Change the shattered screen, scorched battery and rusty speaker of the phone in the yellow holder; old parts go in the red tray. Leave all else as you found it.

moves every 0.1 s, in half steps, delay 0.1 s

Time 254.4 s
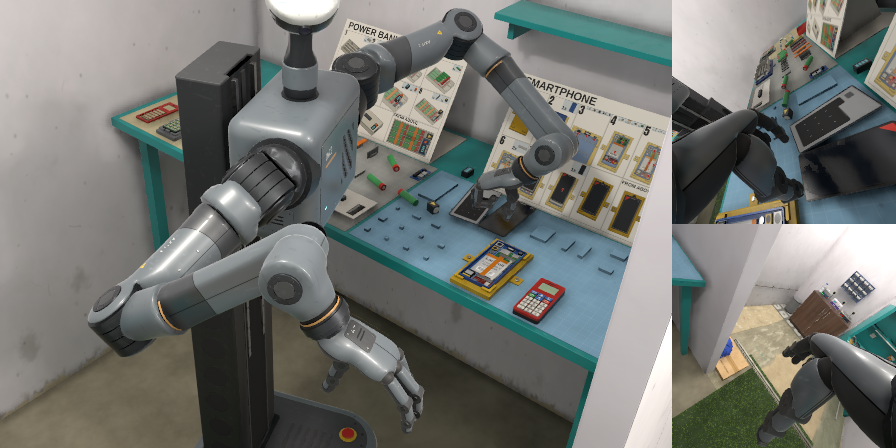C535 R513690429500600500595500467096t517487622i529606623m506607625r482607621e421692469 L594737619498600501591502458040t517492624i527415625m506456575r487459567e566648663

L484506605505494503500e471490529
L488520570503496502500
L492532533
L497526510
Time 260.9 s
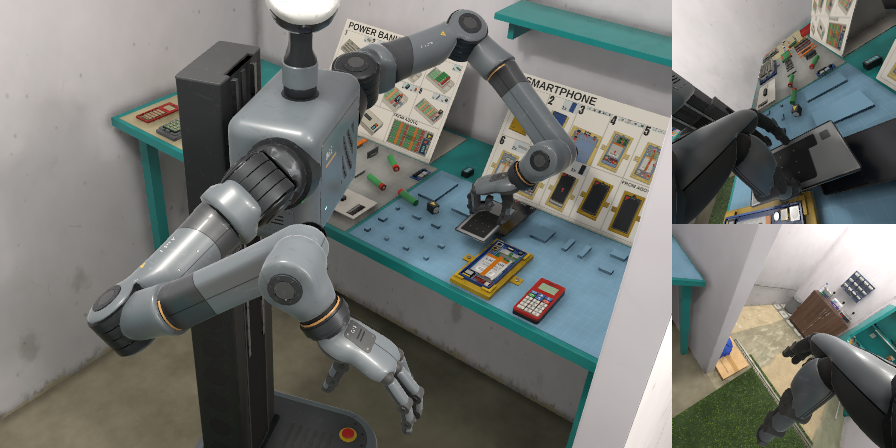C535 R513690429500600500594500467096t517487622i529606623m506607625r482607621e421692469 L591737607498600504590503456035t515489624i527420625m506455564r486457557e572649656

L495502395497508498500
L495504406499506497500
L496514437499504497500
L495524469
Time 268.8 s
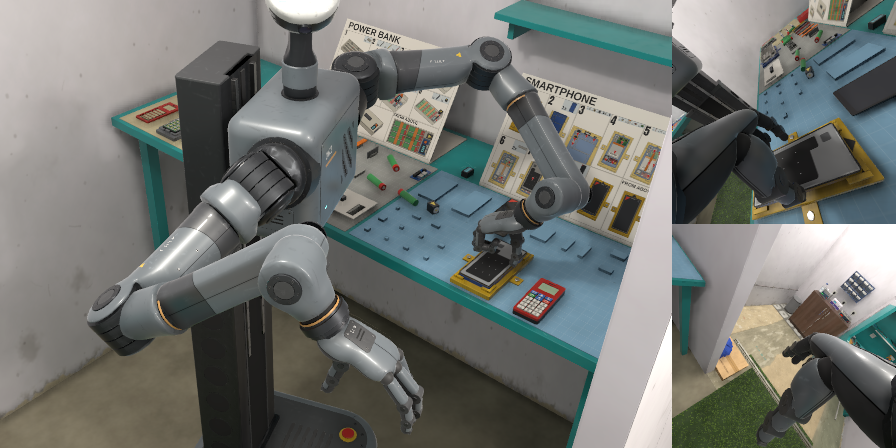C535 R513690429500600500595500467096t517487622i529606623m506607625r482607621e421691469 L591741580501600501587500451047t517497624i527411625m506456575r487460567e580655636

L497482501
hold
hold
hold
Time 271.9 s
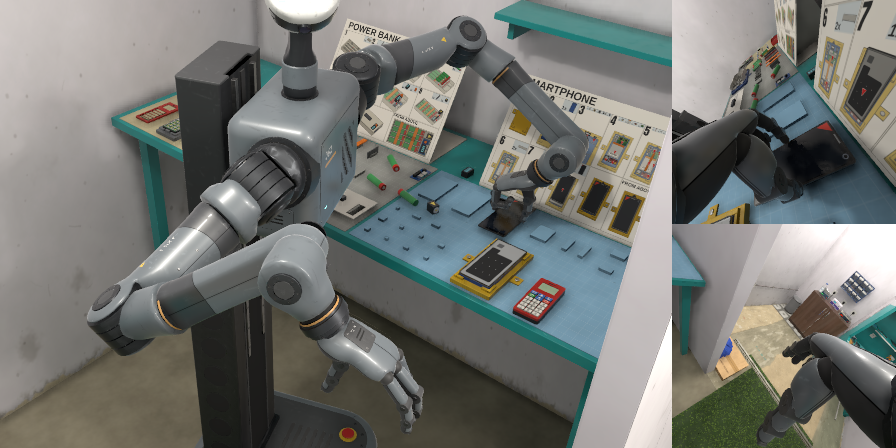C535 R513690429500600500595500467096t517487622i529606623m506607625r482607621e421691469 L609747629500600500584500447038t517491624i527417625m506456575r487460567e570653659

hold
L497508501
L497508501t500499500
hold
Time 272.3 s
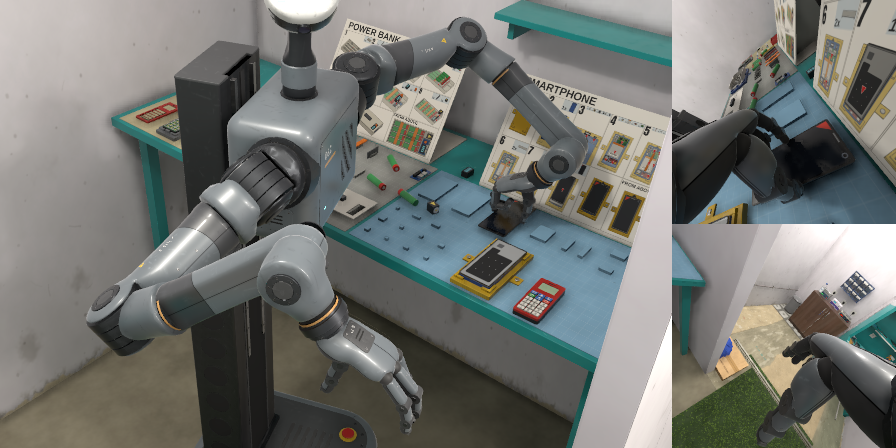C535 R513690429500600500595500467096t517487622i529606623m506607625r482607621e421691469 L609747629500600501585500447038t517491623i527417625m506456575r487460567e571653658

hold
hold
Lt500495500i499505500
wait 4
Lt500501500
hold
Li499505500
Lt500499500i500501500
Lt501490500i499509499m500500499r500500499
Lt501480499i498518498m500500497r500500497
Lt502474497i498524496
Li498523496m500500497r500500497
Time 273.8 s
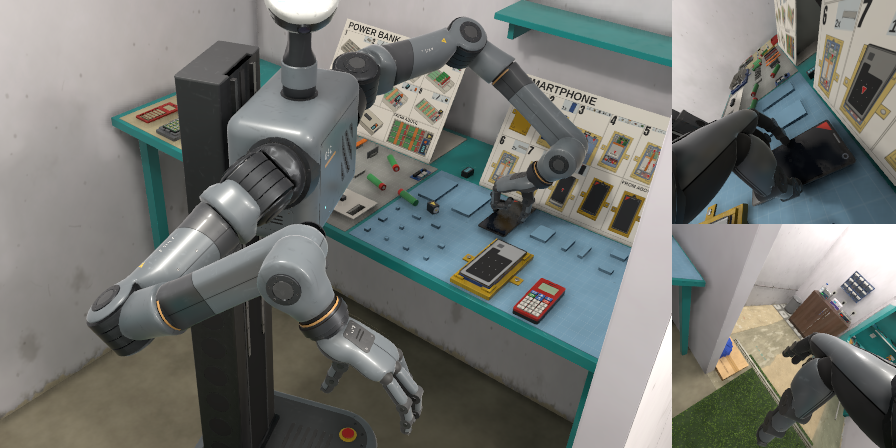C535 R513690429500600500595500467096t517487622i529606623m506607625r482607621e421691469 L609747629500600501585500447031t516486623i527420625m506456573r487460565e571653658

Lm500500497r500500497
Lm500500497r500500497
Lm500500497r500500497
hold
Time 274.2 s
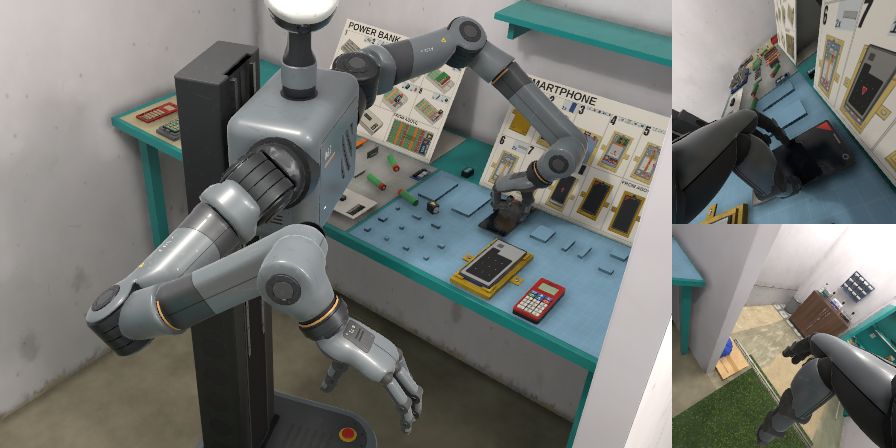C535 R513690429500600500595500467096t517487622i529606623m506607625r482607621e421691469 L609747629500600501585500447031t516485624i527420625m506456569r487460561e570653659

L497506501m500500497r500499497
hold
L497504501m500500497r500499498
L497502501
L498500499
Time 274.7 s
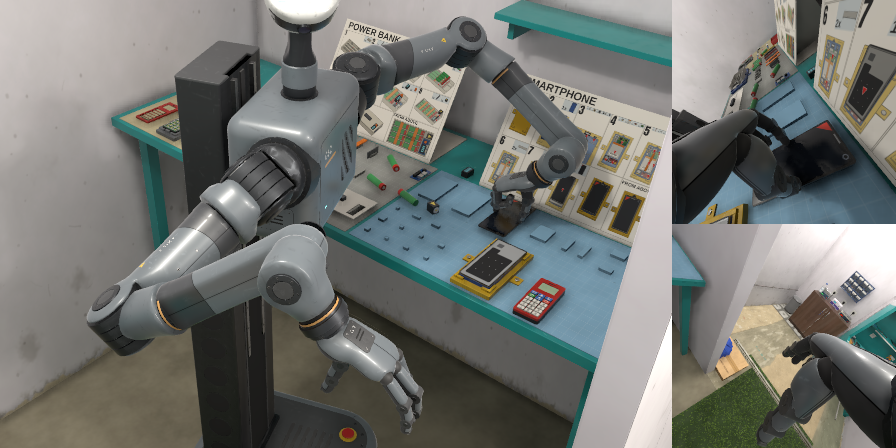C535 R513690429500600500594500467096t517487622i529606623m506607625r482607621e421692469 L609747629500600501585500447031t516486624i527421625m506456565r487459558e570653659

L498496499m500499499r500499499
L497490501
L496484502
L496476502
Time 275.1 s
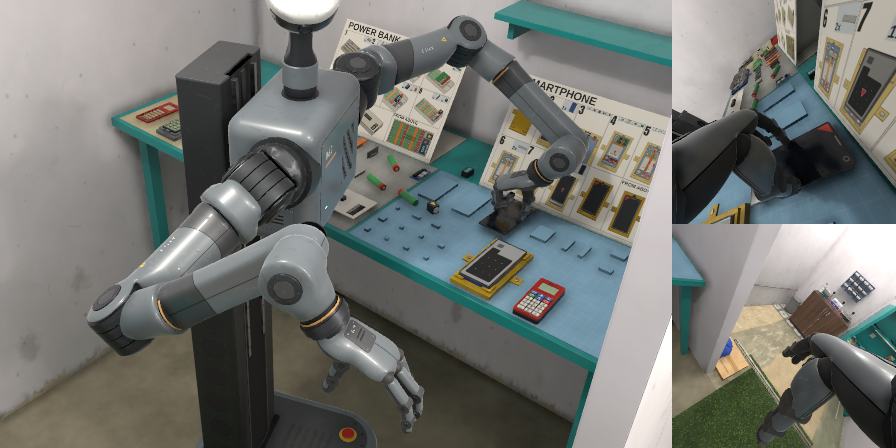C535 R513690429500600500594500467096t517487622i529606623m506607625r482607621e421691469 L609746629500600500584500447031t516486624i526421625m506455564r486458557e570652659

L497478501
hold
hold
L497500501
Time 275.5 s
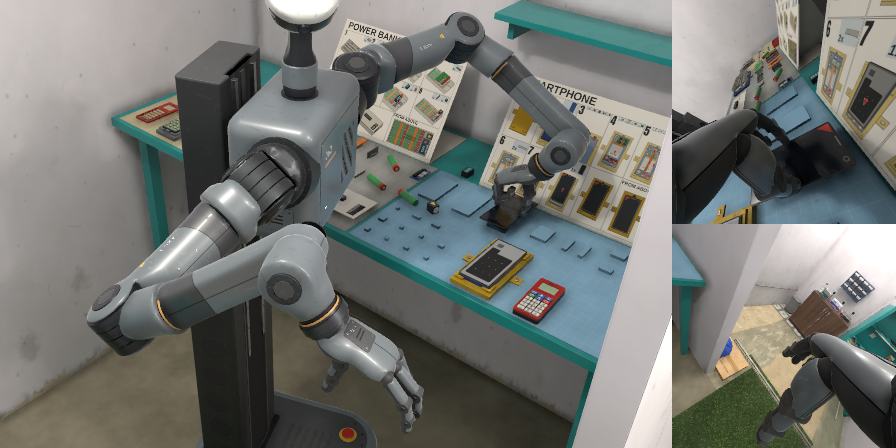C535 R513690429500600500595500467096t517487622i529606623m506607625r482607621e421691469 L609742629500600500584500447031t516486624i526421625m506455564r486458557e569651660

hold
hold
L496500500
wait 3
L494480494
L490462482
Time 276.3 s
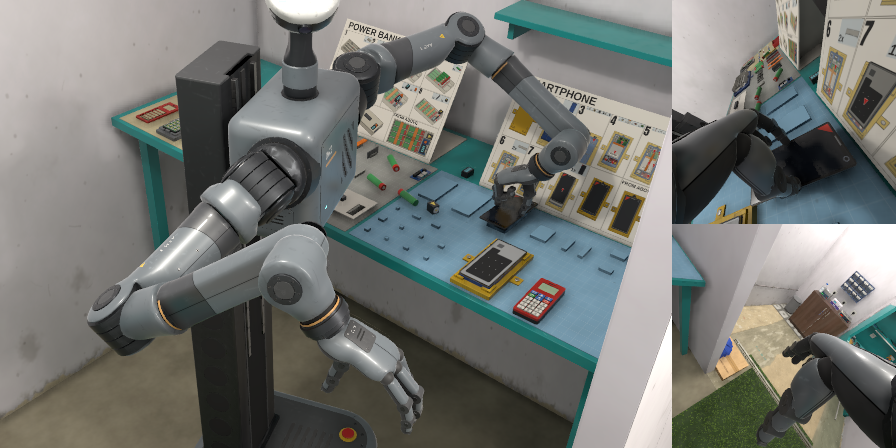C535 R513690429500600500595500467096t517487622i529606623m506607625r482607621e421691469 L609742629500600500585500447031t516486624i526421625m506455564r486458557e569651660

L479466450
L465486418503500499500
L458496395504500498500e538506437
L456500387
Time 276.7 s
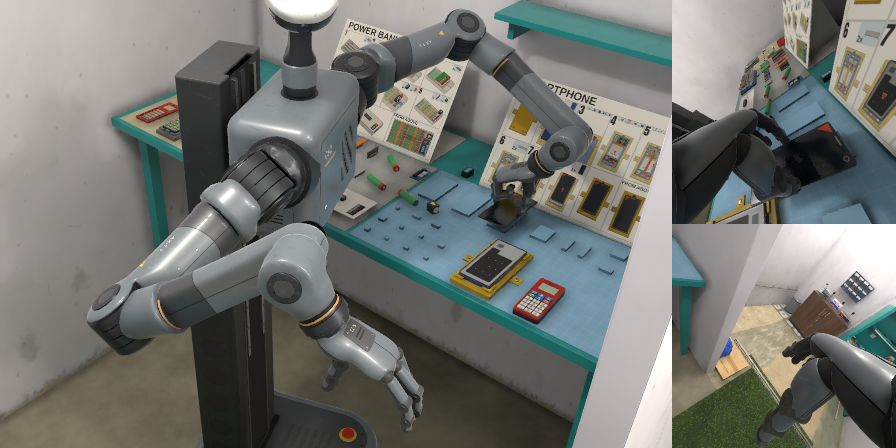C535 R513690429500600500595500467096t517487622i529606623m506607625r482607621e421691469 L605736619500600501585500447031t516486624i526421625m506455564r486458557e570649658

L454500386503498499500
L454502386503498499500
L458502395
L462506407501500498500
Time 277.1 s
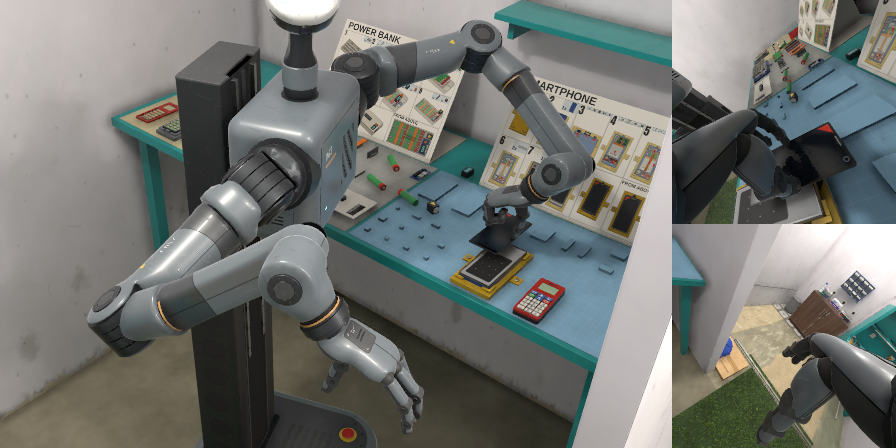C535 R513690429500600500594500467096t517487622i529606623m506607625r482607621e421692469 L595736591501600504585501447031t515486624i526421625m506455564r486458557e579651641

L473518440
L484530472
L494524494
hold
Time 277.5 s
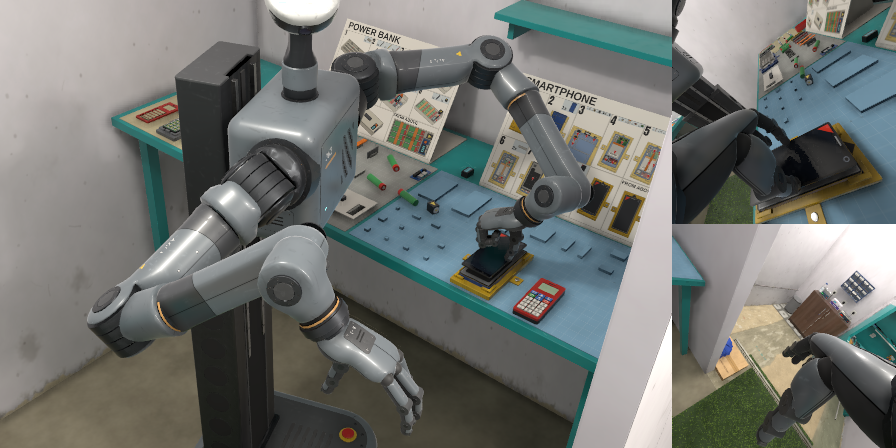C535 R513690429500600500594500467096t517487622i529606623m506607625r482607621e421692469 L591740579502600505585501447031t515486624i526421625m506455564r486458557e581654634

Lt503481497i499521496
L497500501
hold
hold
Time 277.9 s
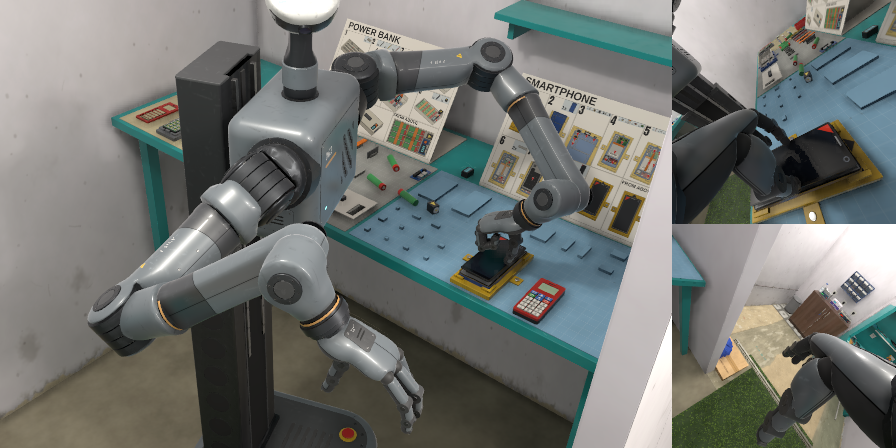C535 R513690429500600500595500467096t517487622i529606623m506607625r482607621e421692469 L591741579502600504585500447031t515486624i526421625m506455564r486458557e581655634

hold
hold
L497504501
L497508501499500497500
L497510501
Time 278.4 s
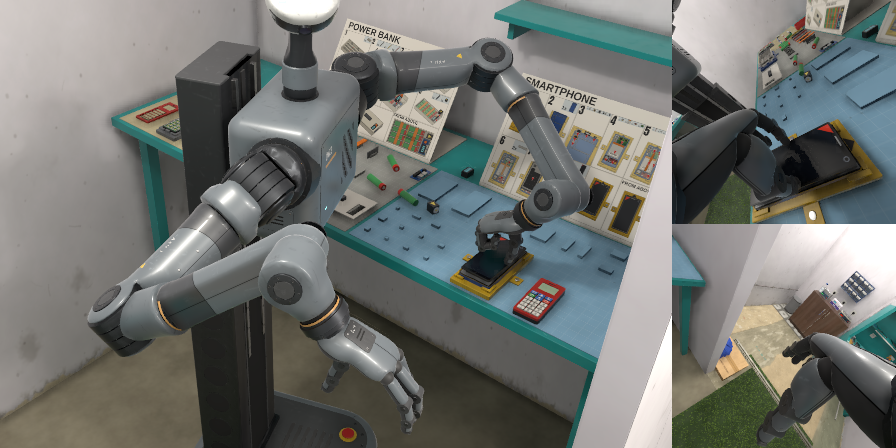C535 R513690429500600500595500467096t517487622i529606623m506607625r482607621e421692469 L591741579502600504585500447031t515486624i526421625m506455564r486458557e581655633

L497508501
L497508501
L497508501
hold
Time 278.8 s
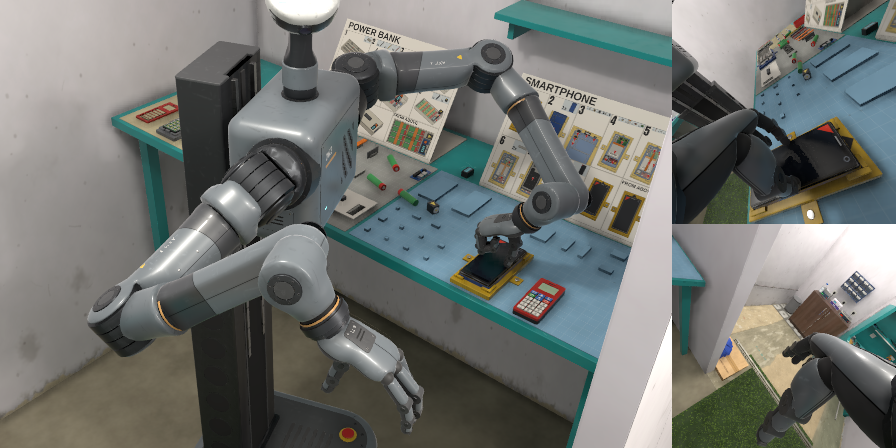C535 R513690429500600500595500467096t517487622i529606623m506607625r482607621e421692469 L591743579503600504585499447031t515486624i526421625m506455564r486458557e581656633

L497506501
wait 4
L497506501500498500500
L497510501
L497512501
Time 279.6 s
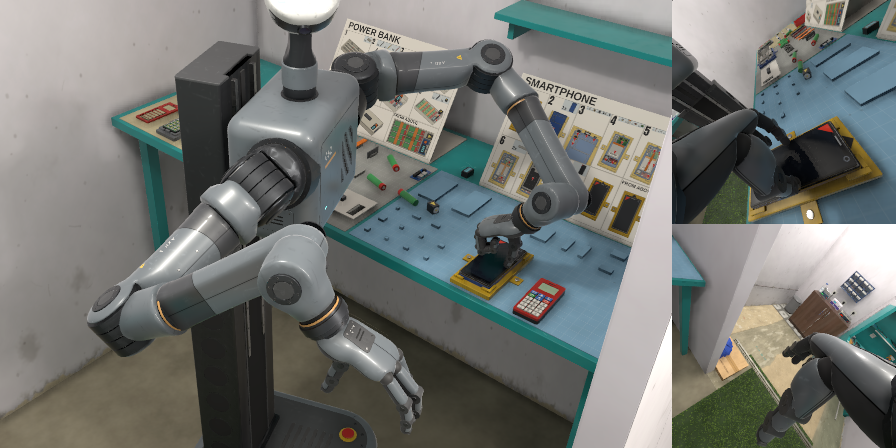C535 R513690429500600500595500467096t517487622i529606623m506607625r482607621e421692469 L591743579503600504585499448031t515486624i526421625m506455564r486458557e581656633

L497516501
L497520501
L497522501
L499524502
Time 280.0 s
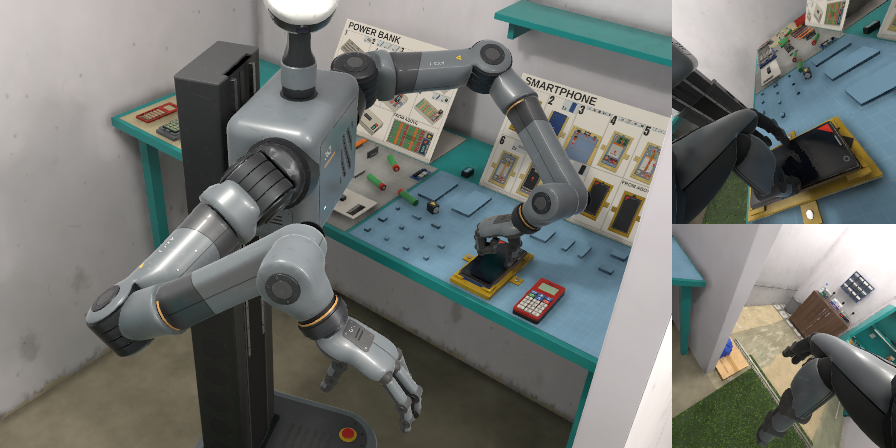C535 R513690429500600500595500467096t517487622i529606623m506607625r482607621e421692469 L591743579503600504585499448031t516486624i526421625m506455564r486458557e581656633

L499524502
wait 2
L499518502499502502500
L499514502
L497510501500504500500
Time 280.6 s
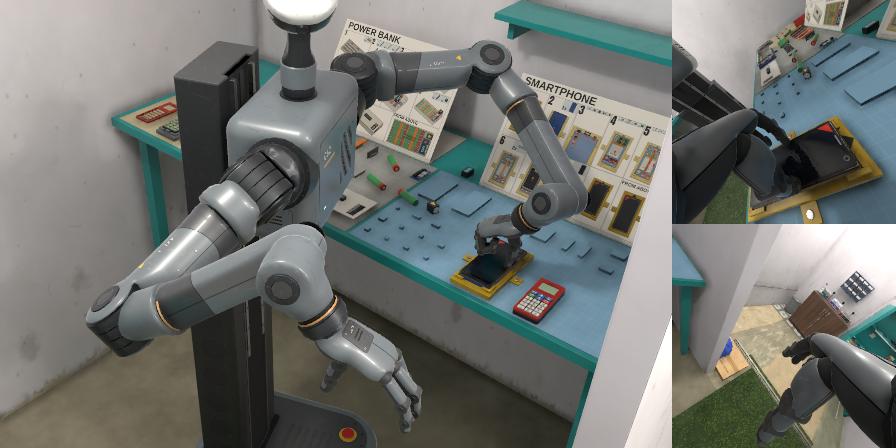C535 R513690429500600500595500467096t517487622i529606623m506607625r482607621e421692469 L591743579503600504585499447032t516486624i526421625m506455564r486458557e581656633

hold
L499512502
L499514502
L499518502
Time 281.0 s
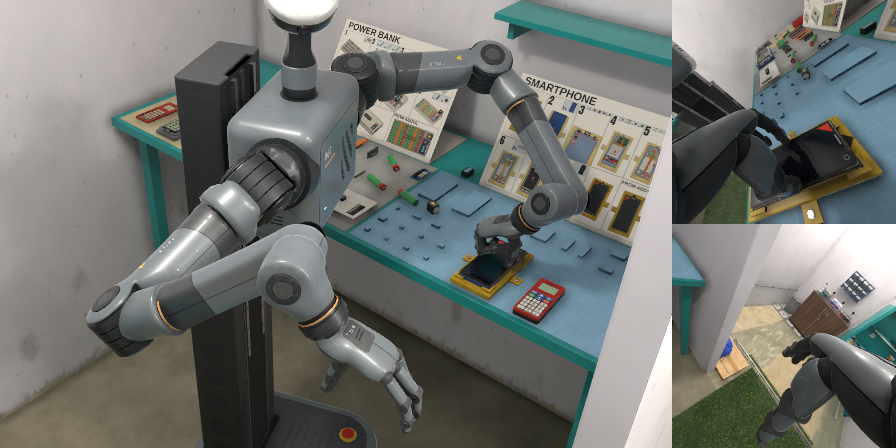C535 R513690429500600500594500467096t517487622i529606623m506607625r482607621e421692469 L591743579503600504584499447032t517486624i526421625m506455564r486458557e581656633

L499522502
hold
Lt502479496
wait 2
L498516503
L495512504500504500500
L495508504500506500500
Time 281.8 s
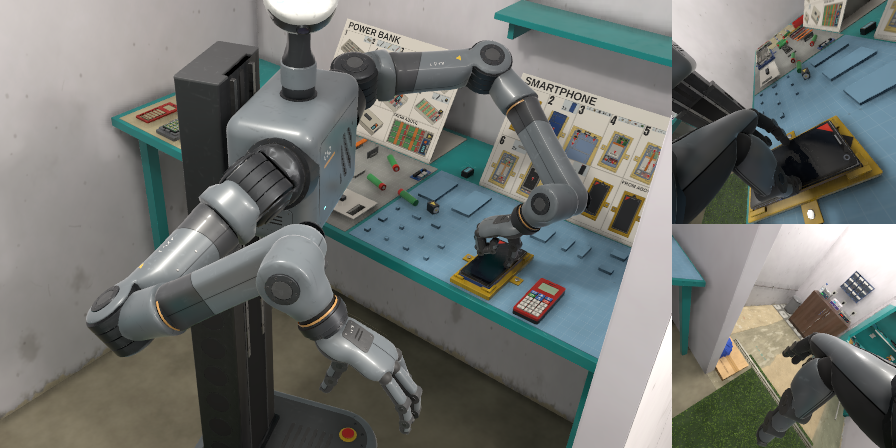C535 R513690429500600500594500467096t517487622i529606623m506607625r482607621e421692469 L591743579503600504584499447032t517486624i526421625m506455564r486458557e581656633

L494506506499506502500
hold
hold
Lt500479497
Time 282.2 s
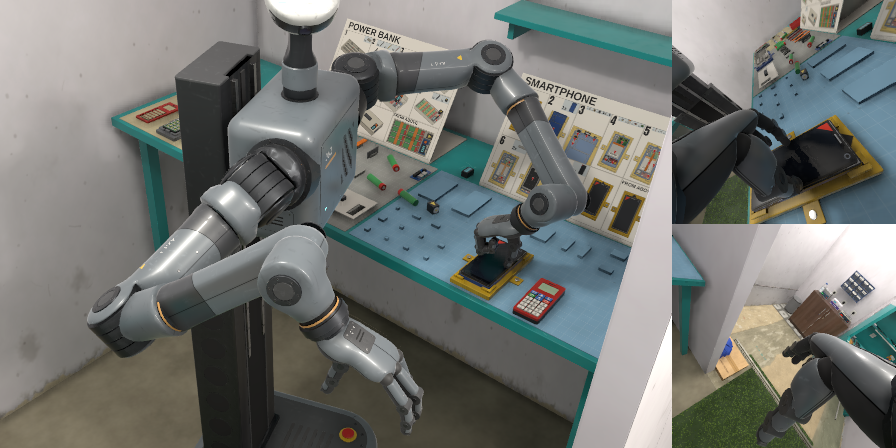C535 R513690429500600500594500467096t517487622i529606623m506607625r482607621e421692469 L590743579503600503583499445032t518487624i526422625m506455564r486458557e581656633

hold
Lt501480497i499518496
Lt501481497
Li499517496
hold
L497506505t501479497i499518496
L496506507500504500500
L493506508502506501500t501477497i499520496
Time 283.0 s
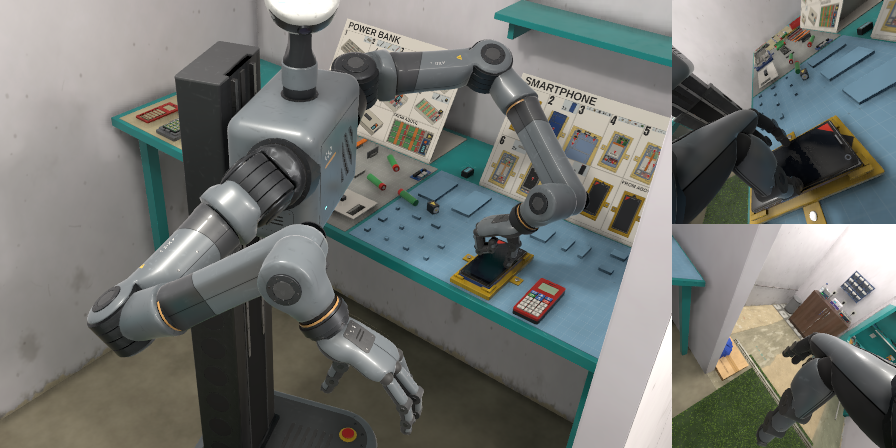C535 R513690429500600500595500467096t517487622i529606623m506607625r482607621e421692469 L590743579503600503583499444033t518488624i526423625m506455564r486458557e581656633

L492506509502508501500
L492506509500508500500t500476496
L492506509
L492506509502506501500e503502483
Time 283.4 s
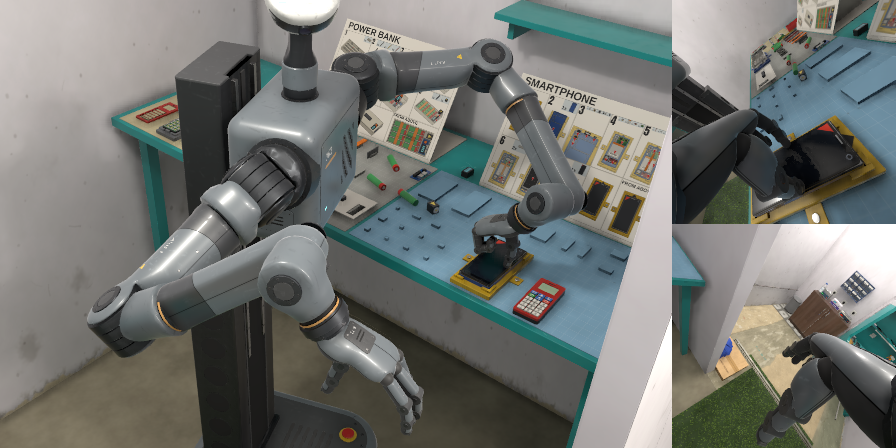C535 R513690429500600500594500467096t517487622i529606623m506607625r482607621e421692469 L590743580503600503581499442034t519491624i526425625m506455564r486458557e581656634

hold
hold
hold
L498506503500500500500t500475496i499515496
L502506501500494500500
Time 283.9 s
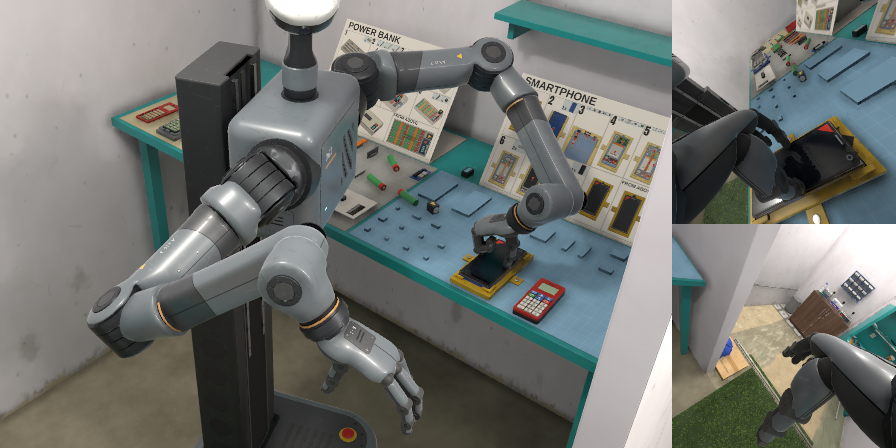C535 R513690429500600500594500467096t517487622i529606623m506607625r482607621e421692469 L589743580503600503581499441035t519492624i526426625m506455564r486458557e581655633

L503506499500492500500
L504504498500492500500t501477497i499516496
Lt501484499i499510498m500500502r500500502
Lt502497500i500499500m500500506r500502506
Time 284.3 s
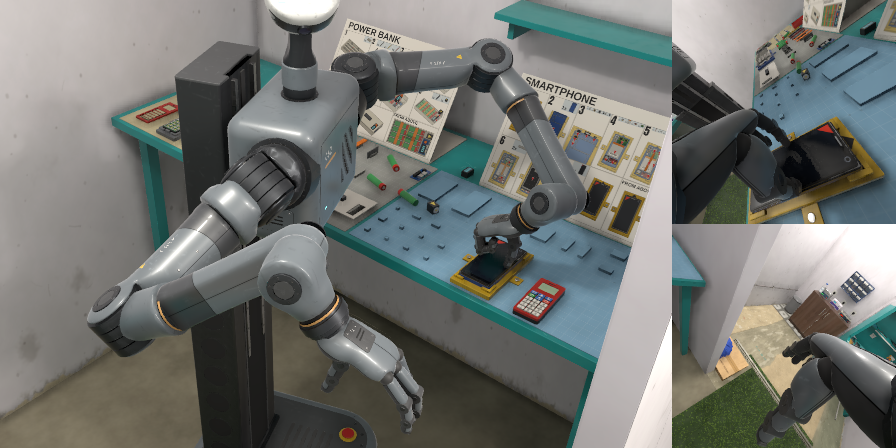C535 R513690429500600500595500467096t517487622i529606623m506607625r482607621e421692469 L590743580503600504585500447033t515488623i526423625m506455564r486458557e581655633

L498504499500500500500t502506500i501492500m500501510r500502507
Lt502508500i501491500r500501506
Lt501509500i501490500m500500505r500500505
Lt501509500i501495500m500500502r500500503
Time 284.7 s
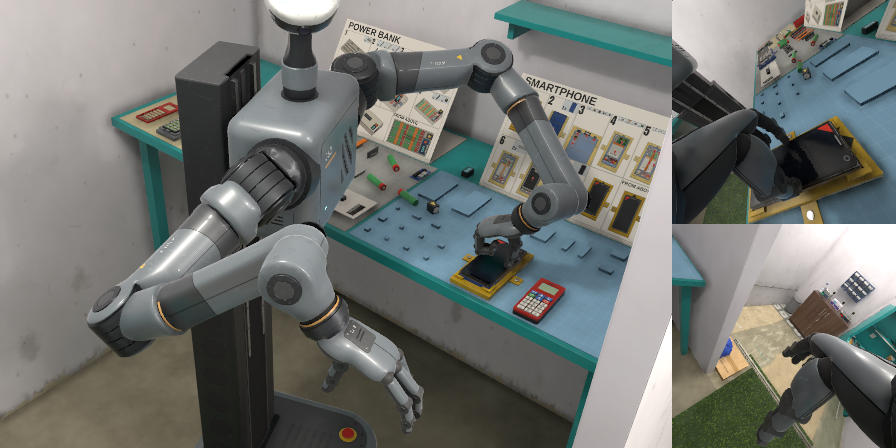C535 R513690429500600500595500467096t517487622i529606623m506607625r482607621e421692469 L591743579503600504585500447036t517488623i527416625m506456573r487460564e581656633

Lt501509500i500499500
L499502502i500501500
L497496501t500503500i500502500
L497488501t499498500
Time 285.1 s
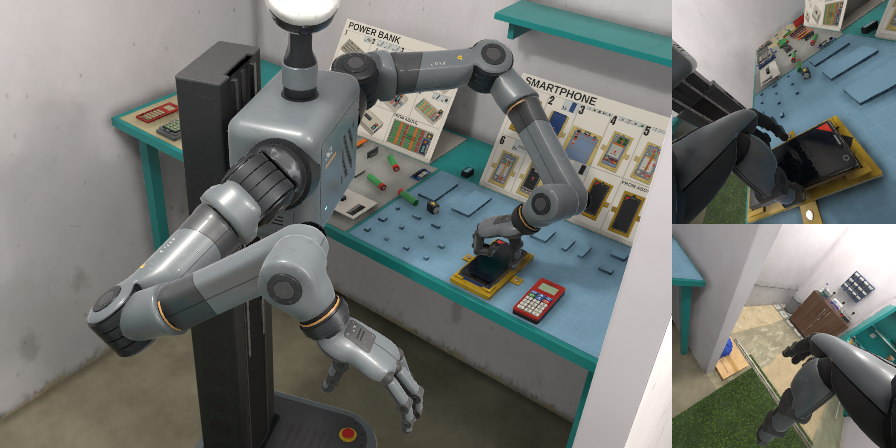C535 R514690429500600500595500467096t517487622i529606623m506607625r482607621e421692469 L591744579503600504585499447047t518498624i527412625m506456575r487460567e581656633

L497484501t499496500
L496482502
L497472501
L497460501t500499500
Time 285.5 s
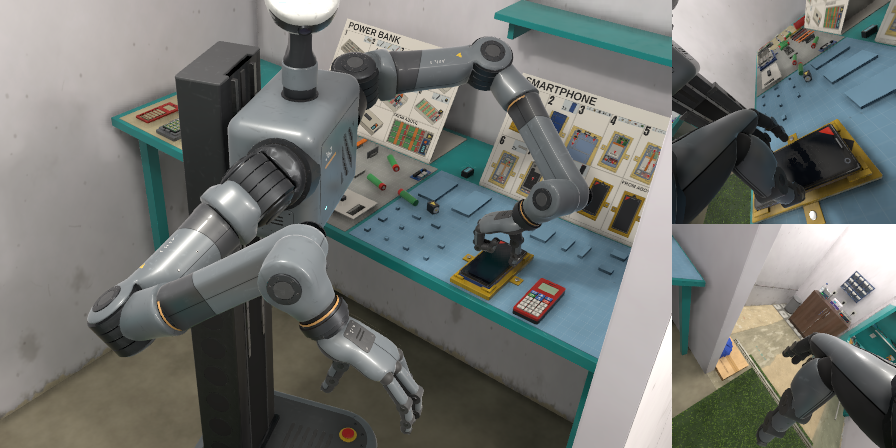C535 R513690429500600500594500467096t517487622i529606623m506607625r482607621e421692469 L591740579503600504585500447044t517496623i527413625m506456575r487460567e581654634

L497442501t500499500
L496426502
L497420501
L497424501
